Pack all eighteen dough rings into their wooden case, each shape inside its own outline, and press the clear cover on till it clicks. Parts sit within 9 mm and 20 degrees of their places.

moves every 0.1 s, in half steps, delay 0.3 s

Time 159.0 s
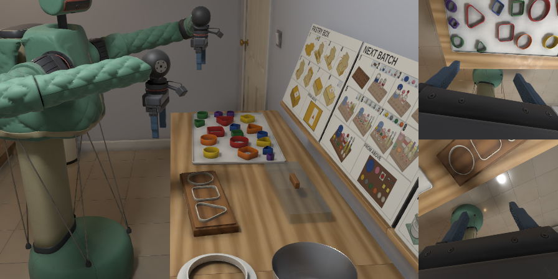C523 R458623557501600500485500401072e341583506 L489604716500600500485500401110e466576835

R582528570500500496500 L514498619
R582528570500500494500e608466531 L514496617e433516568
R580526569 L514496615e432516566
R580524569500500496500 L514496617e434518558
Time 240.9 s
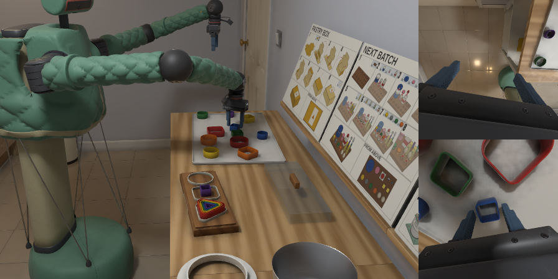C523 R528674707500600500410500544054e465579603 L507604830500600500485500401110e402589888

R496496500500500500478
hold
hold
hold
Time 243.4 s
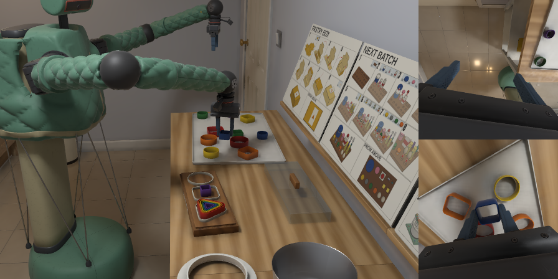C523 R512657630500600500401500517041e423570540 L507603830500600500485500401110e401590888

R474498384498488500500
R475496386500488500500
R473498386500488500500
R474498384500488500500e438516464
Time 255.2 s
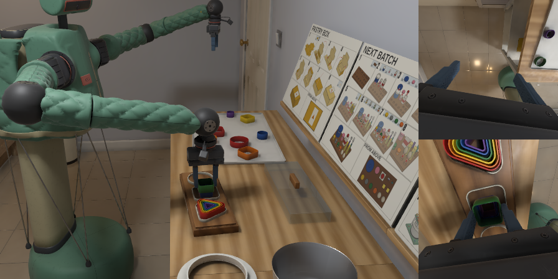C523 R493665543500600500401500483050e373584511 L507603830500600500485500401110e402590888

R498506500500502500510
R498500500500502500508
hold
hold
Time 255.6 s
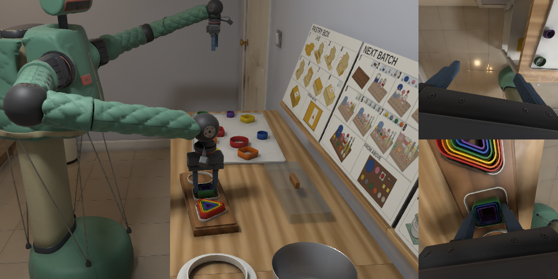C523 R493669543500600500402500483050e374584511 L507603830500600500485500401110e401590888

R498494500
R498478500
R500460506
R509454539500498500500e527482510
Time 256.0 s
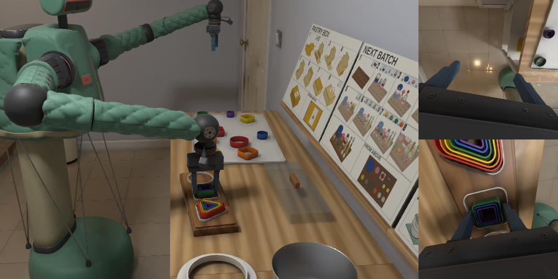C523 R493669543500600500401500484058e374585511 L507603830500600500485500401110e401590888

R519460577500494500513e553472520
R527472604500492500500
R529486608500494500500
R527496610500494500500
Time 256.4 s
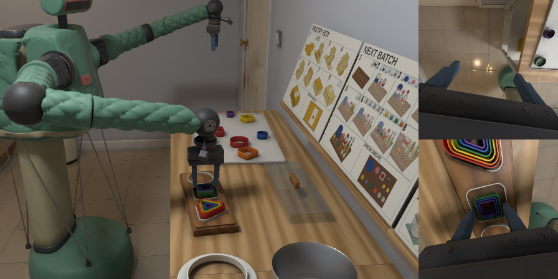C523 R494663546500600500401500483058e374583512 L506603830500600500485500401110e401590888

R527496610500494500500e580486535
R527496610502494500500e582484539
R527498610502494500500e583486544
R525500608500494500500e585492548
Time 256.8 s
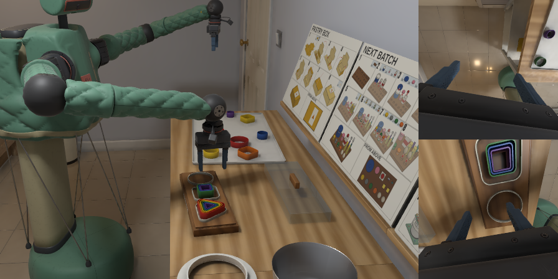C523 R501660571500600499403500478071e391578518 L507604830500600500485500401110e401590888

R527498610500494498500e583492550
R527498608502494498500e583494554
R527496610502494500500e586496560
R527496608500494500500e586496564
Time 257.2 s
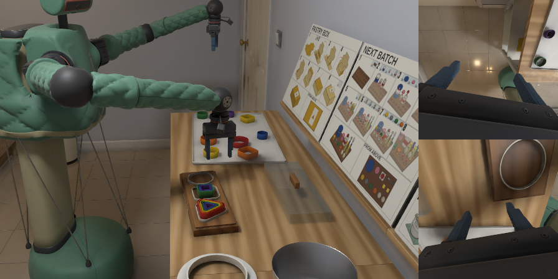C523 R507660594499600499404499474071e406575527 L507604831500600500485500401110e401590888

R527496608500494500500e584498568
R527498608500494498500e580498569
R527498610502494498500e581502576
R527496606502494500500e577502577
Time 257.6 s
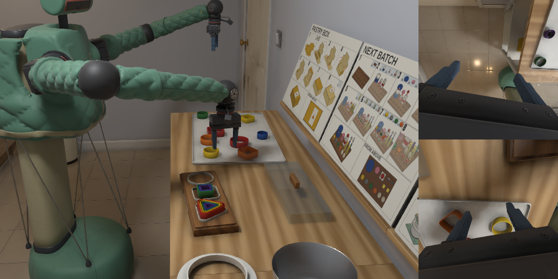C523 R513660615500600499405499470071e418573536 L507603831500600500485500401110e401589888

R527498610500494500500
R527498610500494500500
R527496610500494498500
R527496610502494498500e568506593
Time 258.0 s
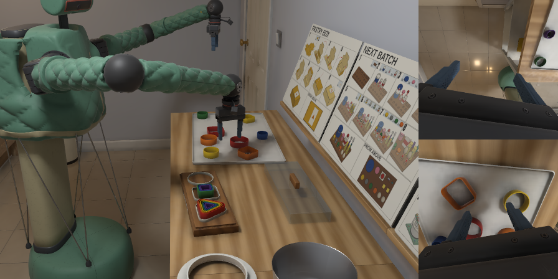C523 R519660638500600500406500466071e433572550 L507603831500600500485500401110e401590888

R527498608502494500500
R527498606500494500500
R527498610500492498500
R527496610500494498500
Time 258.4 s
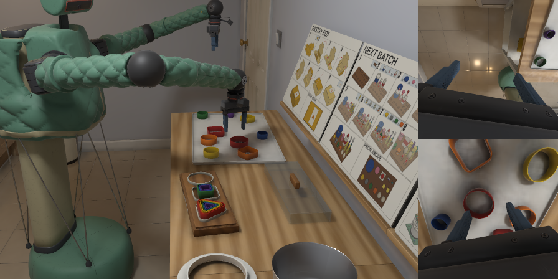C523 R525660661500600500408500462071e447572566 L507604831500600500485500401110e401590888

R527496610500494498500e551518608
R527496608500494498500e547516611
R527496606502494500500e541518611
R527496608502494500500
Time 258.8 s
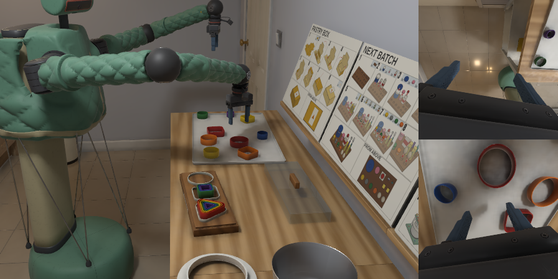C523 R532660687500600499410499457071e460574591 L507604831500600500485500401110e401589888

R527496608500494498500
R525498608500494498500
R525502610500494498500
R525516604500494498500
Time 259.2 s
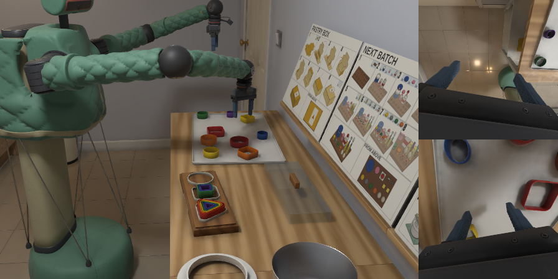C523 R538660708499600500411499454071e466575607 L507604831500600500485500401110e401590888

R524530594502494498500
R516540561
R506538526
R502522504500500498500
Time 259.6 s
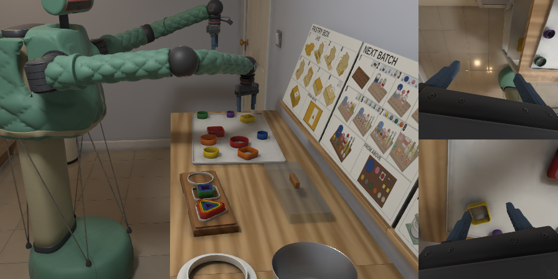C523 R543661730500600499413499450071e470580629 L507604831500600500485500401110e402589888

hold
hold
hold
hold
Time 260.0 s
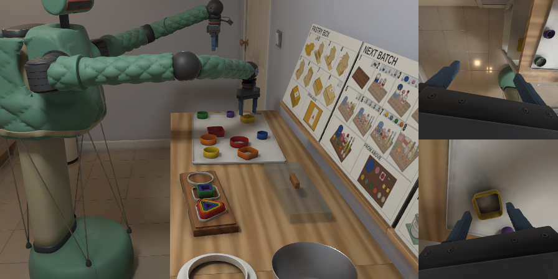C523 R546669739500600500414500449071e471586639 L507603830500600500485500401110e402589888

hold
R496498496
hold
R496496496
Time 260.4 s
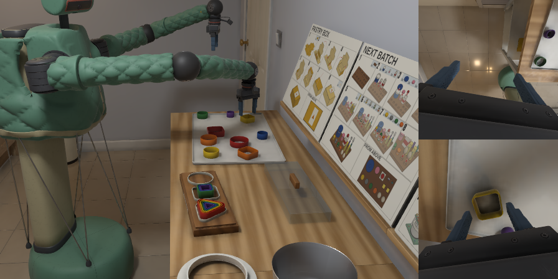C523 R546669739500600500414500449071e471586639 L506603831500600500485500401110e402589888

hold
R498496498
hold
R498502498
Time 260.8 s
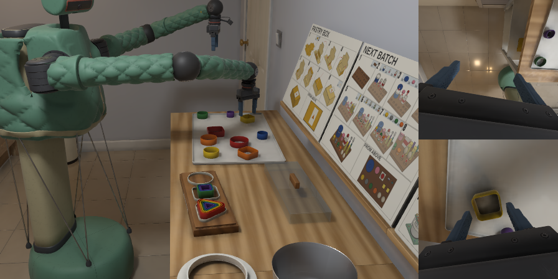C523 R546669739500600500414500449071e471586638 L507603831500600500485500401110e402589888

R500510496500498500500
R500518496
R498522498
R498520498
R498512498
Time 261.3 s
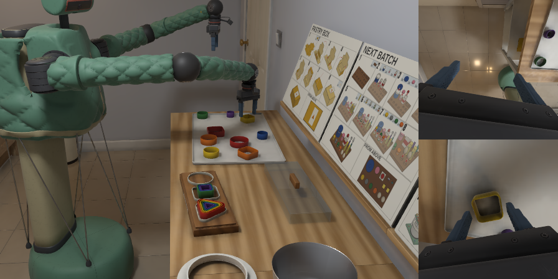C523 R546672738500600500415500448071e471588639 L507603831500600500485500401110e402589888

hold
hold
R498496498500500500478
hold
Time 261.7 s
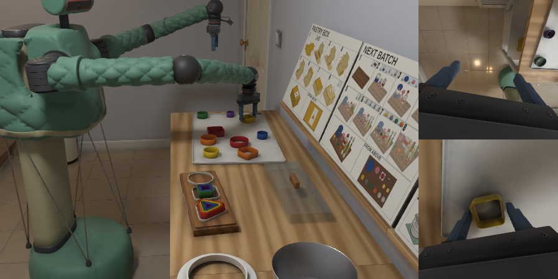C523 R546675738500600500415500448071e472590639 L507604831500600500485500401110e402589888

hold
hold
R496494498
R496476498e501498520
R496454496e499486514
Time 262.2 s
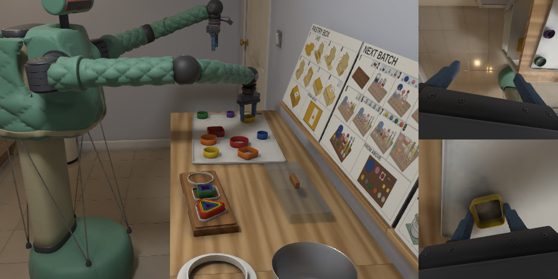C523 R546675738500600499415500448058e472590639 L507604831500600500485500401110e402589888

R493426482e496470494
R487414459500502500500e494460470
R479426426500504500500
R472454402500506500500
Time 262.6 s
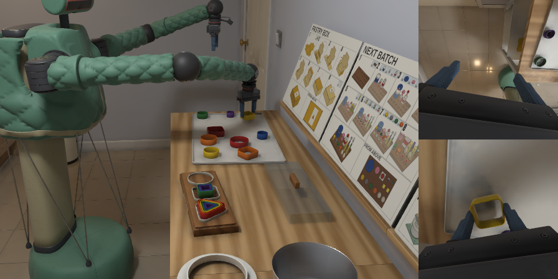C523 R546669738500600500415500448058e471586638 L507604831500600500485500401110e402589888

R469480388500506502500
R469492386500506502500
R467498390500506502500
R467496386500506500500e474496408
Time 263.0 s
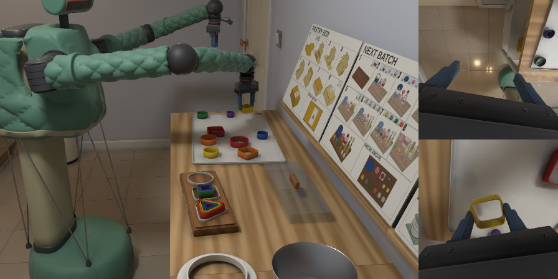C523 R542657722501600500413501450058e469576623 L506603830500600500485500401110e402589888

R467496386500506500500e470496410
R467496388500506502500e469498418
R467498388500506502500
R469498388500506500500
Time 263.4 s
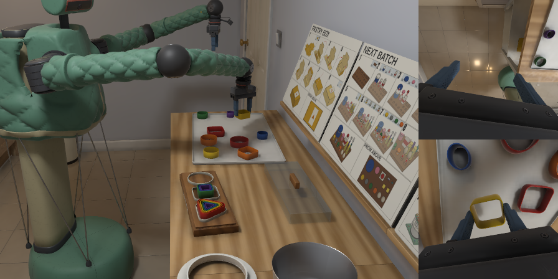C523 R535657695501600500411501455058e461572594 L507604831500600500485500401110e401589888

R467498386500508500500
R467498386500508502500
R467496386500506502500e455504427
R469496390500506500500e452502431
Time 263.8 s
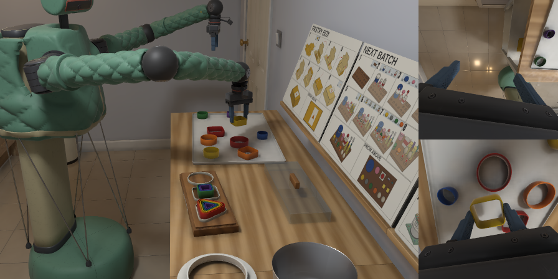C523 R529657675501600500409501458058e454571579 L507603830500600500485500401110e401589888

R469496390500506500500e448504430
R467498388498506500500e446508432
R467498388498506500500e444506436
R467498388500506500500e442508438
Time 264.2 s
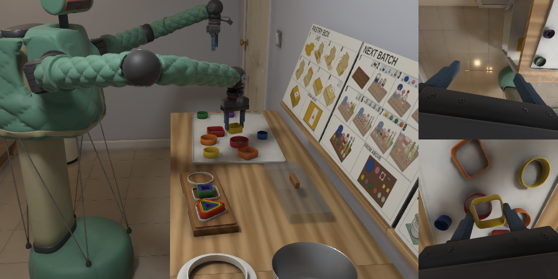C523 R522657649500600500407500463058e439571556 L506603830500600500485500401110e401589888

R467498386500506502500e440510440
R467498388500506502500e440512444
R469498388500506500500e439514448
R469496386500508500500e437512450
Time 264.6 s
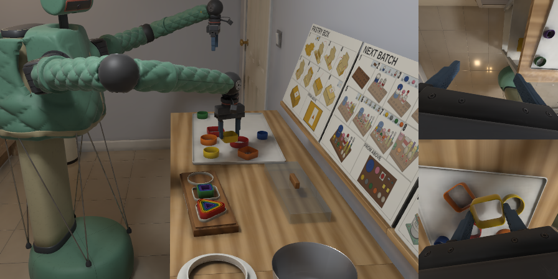C523 R516657628500600500406500467058e428571545 L507603830500600500485500401110e401589888

R467496390500506500500e437510454
R467498390500506500500
R467498388498506500500
R467498386498506500500
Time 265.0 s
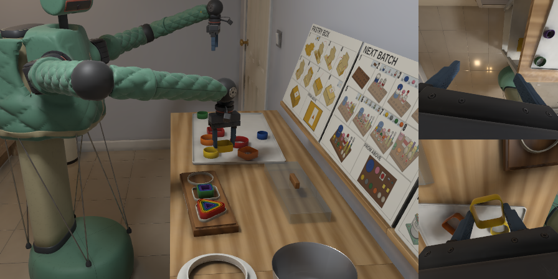C523 R509656602500600500404500472058e409573529 L506603830500600500485500401110e401589888

R467498386500506500500e442516468
R467498386500508500500e440512470
R467496386500508500500e444512474
R467498390500506500500e445516476
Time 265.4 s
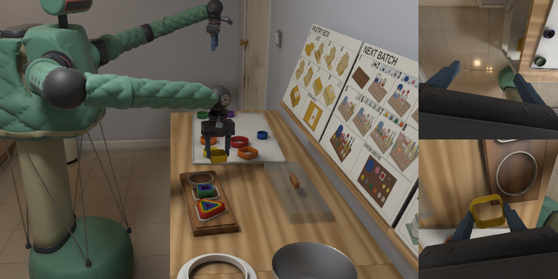C523 R503657578500600500403500476058e393577519 L506603830500600500485500401110e401590888

R467502388500506500500e453516481
R471506392498506500500
R477516420
R487520455500502500500
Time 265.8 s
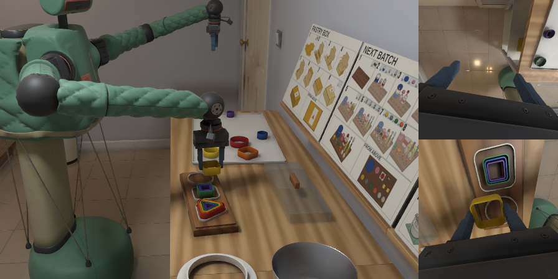C523 R496657555500600500402500481058e378580513 L506603830500600500485500401110e401590888

R493514480
hold
hold
hold
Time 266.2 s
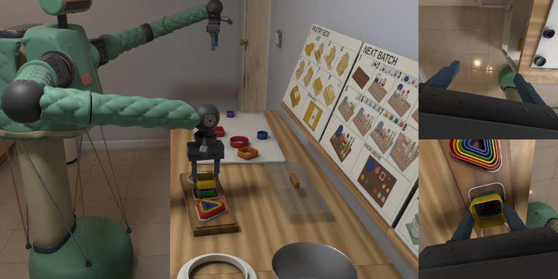C523 R493661543500600500401500483058e373582511 L506603830500600500485500401110e401590888

hold
hold
R498498500
R498498502
R498498502
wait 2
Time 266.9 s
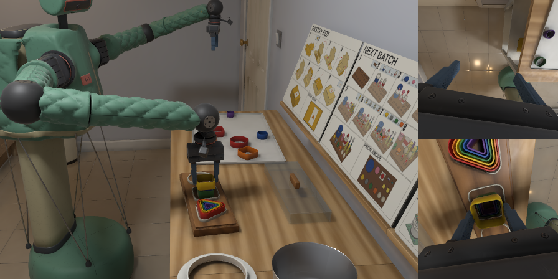C523 R493661543500600500401500483058e372582511 L507603830500600500485500401110e401590888

R498500498
R498504498
R498512498500502500500
R498516498
R498520498
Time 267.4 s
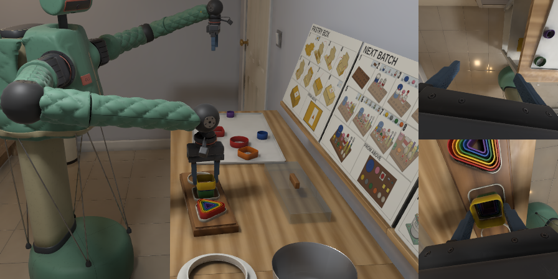C523 R493661543500600500401500483058e372582511 L506603830500600500485500401110e401590888

R498520500
R498522500
R498520500
R498512500
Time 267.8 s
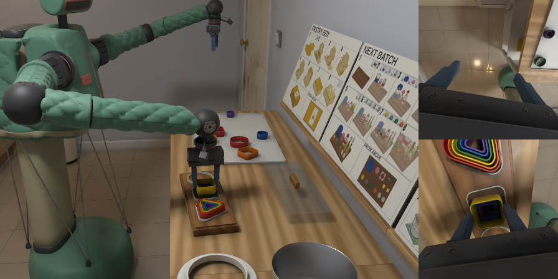C523 R493666543500600500401500484058e373584511 L507603830500600500485500401110e401590888

R498504500500500500510
R498500500500498500508
hold
hold
